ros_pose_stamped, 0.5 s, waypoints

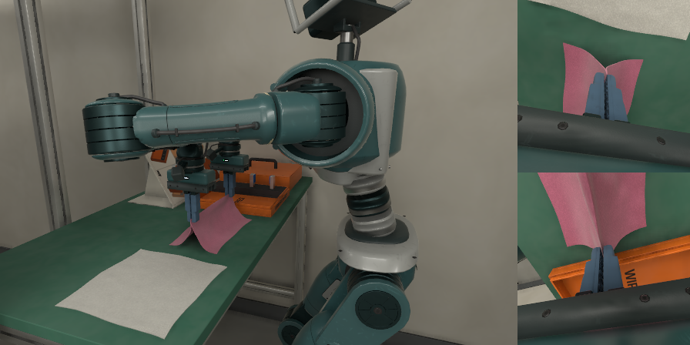R 363 -113 84, 1 1 -100, 100 -4 1, 3. L 368 103 84, 0 0 -100, 100 -4 0, 2. Base. Camera -37 785 389, 31 -92 -24, -95 -32 0
right_pose: {position: {x: 0.3627, y: -0.1130, z: 0.0837}, orientation: {x: -0.723, y: -0.691, z: -0.005, w: 0.000}}
right_gripper: {position: 0.0026}
left_pose: {position: {x: 0.3677, y: 0.1027, z: 0.0835}, orientation: {x: 0.720, y: 0.694, z: -0.002, w: 0.000}}
left_gripper: {position: 0.0021}
base: {forward: 0.0000, left: 0.0000, turn_left: 0.000}

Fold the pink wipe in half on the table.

right_pose: {position: {x: 0.3834, y: -0.1135, z: 0.1073}, orientation: {x: -0.723, y: -0.691, z: -0.001, w: 0.003}}
right_gripper: {position: 0.0051}
left_pose: {position: {x: 0.3891, y: 0.1020, z: 0.1066}, orientation: {x: 0.721, y: 0.693, z: -0.002, w: -0.004}}
left_gripper: {position: 0.0000}
base: {forward: 0.0000, left: -0.0001, turn_left: 0.000}
